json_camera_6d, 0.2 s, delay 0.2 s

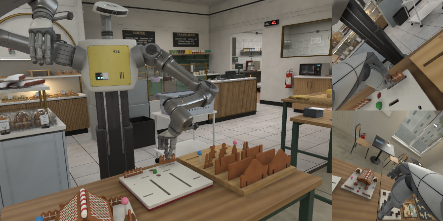R -388 -165 806, 3 98 19, 23 18 -96, 104, tips 9 -10 133, 25 112 135, 7 113 135, -11 113 131. L 5 214 1153, -7 98 17, 56 18 -81, 0, tips 17 -40 134, 18 -58 136, 7 -49 69, -11 -46 62. Base. Camera 1298, -4 -98 -19
{"right": {"position": [-0.388, -0.165, 0.806], "rotation": [0.972, -0.077, 0.222, 0.232, 0.176, -0.957], "gripper": 0.104, "thumb": [0.009, -0.010, 0.133], "index": [0.025, 0.112, 0.135], "middle": [0.007, 0.113, 0.135], "ring": [-0.011, 0.113, 0.131]}, "left": {"position": [0.005, 0.214, 1.153], "rotation": [0.824, -0.036, 0.565, 0.561, 0.180, -0.808], "gripper": 0.000, "thumb": [0.017, -0.040, 0.134], "index": [0.018, -0.058, 0.136], "middle": [0.007, -0.049, 0.069], "ring": [-0.011, -0.046, 0.062]}, "base": [0.000, 0.000, 0.000]}

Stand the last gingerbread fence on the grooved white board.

{"right": {"position": [-0.388, -0.165, 0.805], "rotation": [0.972, -0.077, 0.222, 0.232, 0.176, -0.957], "gripper": 0.104, "thumb": [0.009, -0.010, 0.133], "index": [0.025, 0.112, 0.135], "middle": [0.007, 0.113, 0.135], "ring": [-0.011, 0.113, 0.131]}, "left": {"position": [0.005, 0.222, 1.155], "rotation": [0.826, -0.035, 0.562, 0.559, 0.176, -0.810], "gripper": 0.000, "thumb": [0.016, -0.048, 0.132], "index": [0.019, -0.051, 0.133], "middle": [0.007, -0.049, 0.069], "ring": [-0.011, -0.046, 0.062]}, "base": [0.000, 0.000, 0.000]}
